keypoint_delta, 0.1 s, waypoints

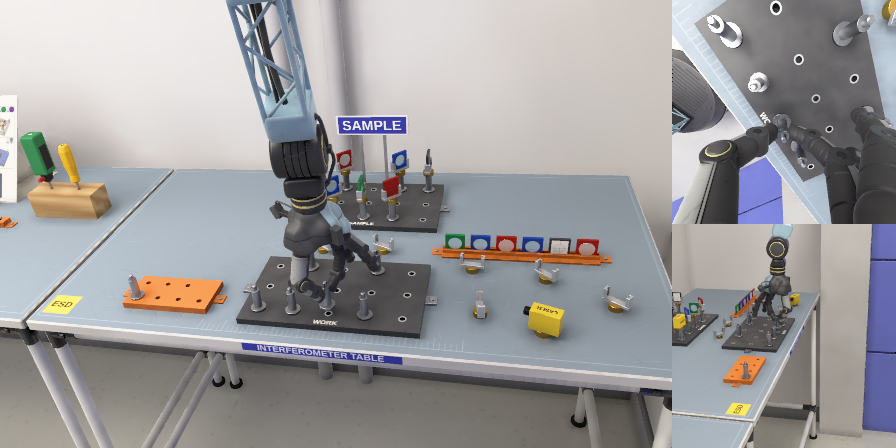R -84 661 876, 4 100 4, 70 -6 71, 10, tips 0 -19 175, 30 95 176, 0 14 177, -30 100 174. Base. Camera 737, -5 52 85, 100 10 0

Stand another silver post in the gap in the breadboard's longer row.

R499512499509500509495500495t500511496i500500500m500482492r500500500 B500500500
